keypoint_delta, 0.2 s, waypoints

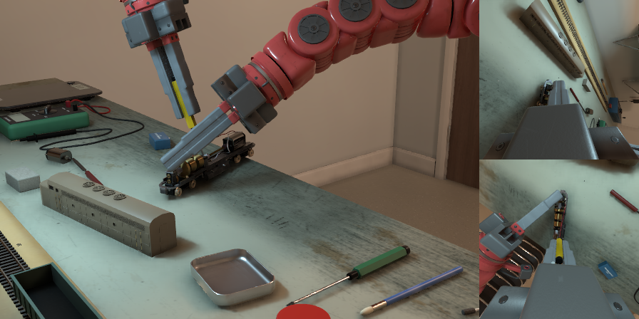R -78 195 797, 30 94 -14, -81 33 48, 10. L -90 240 711, -77 57 -27, -61 -78 11, 0. Camera 1140, -1 32 95, 100 3 0

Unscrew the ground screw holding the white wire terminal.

R498502501492503505507497496 L500501500500501500500501500
